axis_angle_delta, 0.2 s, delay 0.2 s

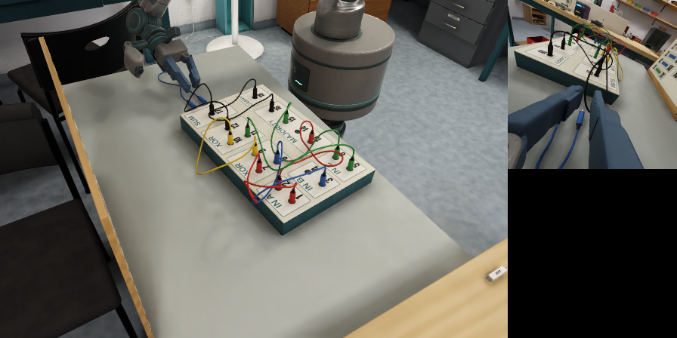R 579 144 829, -27 89 -36, 94 32 10, 16. Base. Camera 759 1055 1402, -28 -66 -70, -93 36 3

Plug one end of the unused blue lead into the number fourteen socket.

position: 0.1 0.2 -2.4; rotation: 0.97 0.20 -0.12 0.5
base: 0.0 0.0 0.0
